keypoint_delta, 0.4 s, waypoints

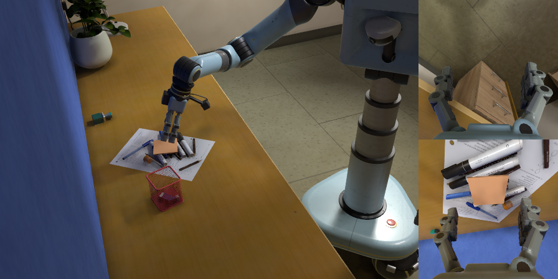R -197 837 1171, -37 92 -7, 9 -4 -100, 94. L 502 832 697, 2 100 4, 89 0 -46, 104. Camera 914, -4 60 80, 100 7 0

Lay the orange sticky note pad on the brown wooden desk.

R483553497501500499503501499 L500500500
